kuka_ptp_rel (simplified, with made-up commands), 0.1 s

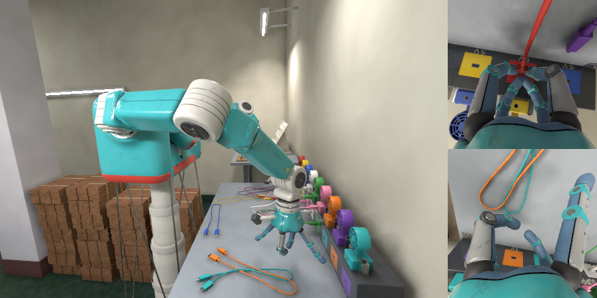R joints 85 45 -113 83 101 -51 -17, 495 -243 61, -1 1 -100, 39 92 0, 13, tips 0 -13 111, 90 0 114, 0 13 111, -92 0 112. L joints 74 57 -116 97 4 -39 87, 555 321 49, 72 -3 -69, -56 56 -61, 6, tips 0 15 121, 18 0 122, 0 -4 116, -7 0 117. Torso joints 518. Base. Camera 466 -827 465, -22 96 -19, 97 22 -5

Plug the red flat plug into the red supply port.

R: PTP_REL {A1 0.13, A2 0.08, A3 0.02, A4 0.12, A5 0.04, A6 -0.09, A7 0.03}
L: PTP_REL {A1 0.20, A2 -0.24, A3 0.06, A4 -0.80, A5 0.54, A6 0.64, A7 -0.34}
L: GRIP(0.0)
SET_torso({t1 -0.9})
